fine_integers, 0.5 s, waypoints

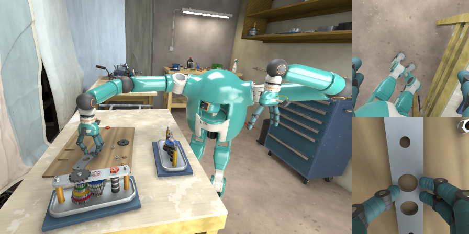R 591 -477 32, 1 0 -100, -22 98 0, 25, tips 0 -23 146, 12 20 146, -12 19 147. L 358 231 218, 0 0 -100, 69 -73 0, 126, tips 0 75 145, 12 -74 147, -12 -74 147. Base. Camera 1170 75 503, -90 -26 -36, -30 95 7
59133,-47748,3223,-3412,31105,-24,2539,0,-2288,14573,1151,1972,14634,-1152,1948,14684,35794,23094,21752,-29158,-11584,-33,12610,0,7513,14545,1152,-7407,14654,-1152,-7407,14654,0,0,0

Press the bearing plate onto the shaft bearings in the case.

58679,-46319,5723,-1184,31296,-26,1058,0,-72,13666,1152,514,14120,-1151,383,14087,35784,23061,21734,-29154,-11583,-30,12610,0,7513,14545,1151,-7407,14654,-1151,-7407,14654,25,13,0
